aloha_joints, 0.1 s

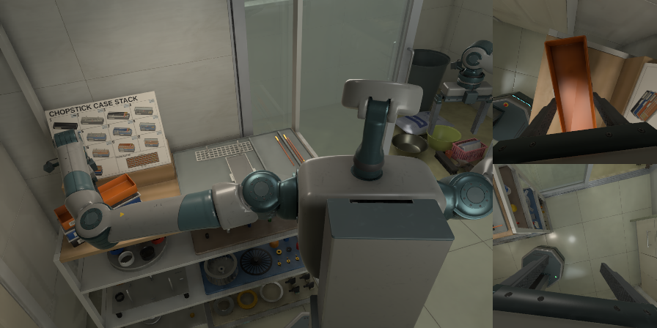R joints 133 65 -112 117 -67 98 -130, 469 -377 278, 0 0 -100, 0 -100 0, 128. L joints 121 105 -101 76 -102 102 104, 285 862 126, 7 3 -100, 71 70 7, 85. Torso joints 650. Base. Camera -570 186 951, 78 11 -61, 8 -99 -7
[2.116, 1.841, -1.764, 1.325, -1.784, 1.782, 1.813, 0.67, 2.323, 1.132, -1.957, 2.042, -1.162, 1.704, -2.265, 1.00, 0.650, 0.000, 0.000, 0.000]

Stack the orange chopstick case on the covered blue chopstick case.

[2.110, 1.845, -1.779, 1.324, -1.779, 1.761, 1.811, 0.59, 2.323, 1.132, -1.958, 2.042, -1.162, 1.704, -2.265, 1.00, 0.651, 0.000, 0.000, 0.000]
